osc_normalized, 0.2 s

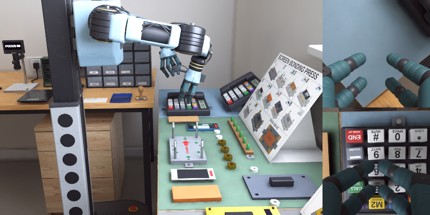R 383 14 63, -31 4 -95, 13 99 0, 3, tips 19 -9 131, 19 9 131, -19 10 131, -19 -9 131. L 374 287 111, 21 -23 -95, -74 -68 0, 25, tips 19 20 131, 19 -21 131, -19 -21 131, -19 20 131. Base. Camera 110 -1344 501, 12 94 -33, 99 -13 -2

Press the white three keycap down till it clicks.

[-0.002, 0.000, 0.001, 0.000, 0.000, 0.000, 0.96, 0.000, 0.000, 0.000, 0.000, 0.000, 0.000, 0.000, 0.000, 0.000, 0.000, -0.009, -0.002, -0.003, 0.000, 0.001, 0.000, 0.000, 0.000, 0.56, 0.000, 0.000, 0.000, 0.000, 0.000, 0.000, 0.000, 0.000, 0.000, 0.000, 0.000, 0.000, 0.000, 0.000, 0.000]
